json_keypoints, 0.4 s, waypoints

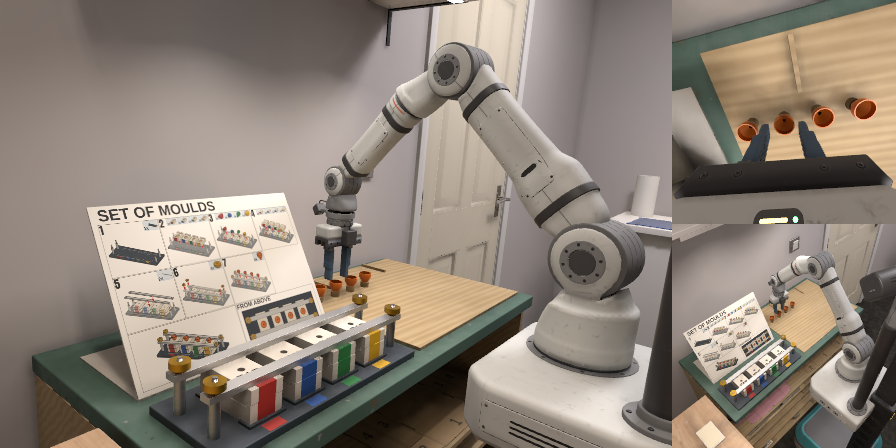R 626 -46 946, 0 1 -100, -10 -99 -1, 41. Base. Camera -123 848 1286, 64 -75 -18, -75 -66 6
{"arm": {"points": [626.3, -47.2, 1066.1, 629.5, -16.2, 946.3, 623.2, -76.5, 945.9]}, "base": [0.0, 0.0, 0.000]}

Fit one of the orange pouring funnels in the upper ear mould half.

{"arm": {"points": [626.9, -47.1, 1053.8, 630.0, -16.1, 934.0, 623.7, -76.4, 933.6]}, "base": [-0.5, 0.0, 0.000]}
